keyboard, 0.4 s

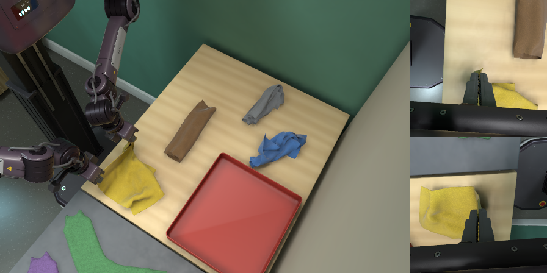R -314 1070 437, 20 98 6, -84 14 53, 2. L -224 1064 582, 25 96 15, 84 -13 -52, 2. Base. Camera 1957, 2 88 48, 100 -2 0

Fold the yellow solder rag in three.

R> a2 f4 w1 L> a2 f4 w1 x2
